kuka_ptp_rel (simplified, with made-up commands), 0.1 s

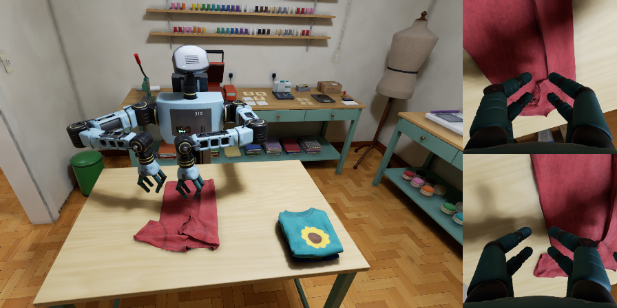R joints 82 58 -79 126 91 -92 -7, 385 -168 99, 0 9 -100, 27 96 8, 24, tips 19 -20 131, 19 20 131, -19 20 131, -19 -20 131. L joints 95 12 -92 93 89 -92 -28, 448 -10 106, 10 8 -99, 31 95 11, 24, tips 19 20 131, 19 -20 132, -19 -20 131, -19 20 131. Torso joints 617. Base. Camera 1242 20 788, -84 14 -53, 14 99 4

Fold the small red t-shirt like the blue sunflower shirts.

R: PTP_REL {A1 0.33, A2 -0.84, A3 -0.23, A4 -3.19, A5 -0.65, A6 -0.83, A7 -0.78}
R: GRIP(23.8)
L: PTP_REL {A1 -0.51, A2 1.05, A3 0.74, A4 3.96, A5 0.29, A6 0.45, A7 4.68}
L: GRIP(23.9)
